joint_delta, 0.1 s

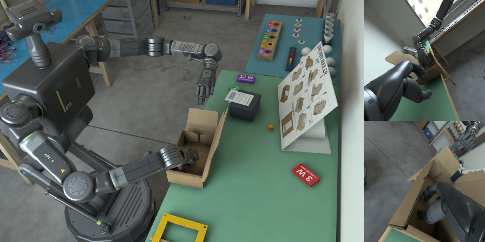R joints 66 21 -65 69 87 -66 -59, 552 -26 818, 14 1 -99, -7 100 1, 29, tips 15 24 124, 23 66 125, 6 69 126, -10 40 66, -21 40 59. L joints 65 50 -52 65 127 -82 -81, 527 265 920, 3 -41 -91, -5 91 -41, 34, tips 15 -22 125, 24 -71 125, 7 -72 125, -10 -40 66, -22 -39 59. Torso joints 261. Base. Camera 873 -703 1825, -30 64 -70, 94 34 -9

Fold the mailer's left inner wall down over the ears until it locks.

R495498493493491504498507t500499501i501511503m500500500r500500500l500500500 L475482500500487529489500t500500500i500500500m500499500r500500499l500500500 B500500500
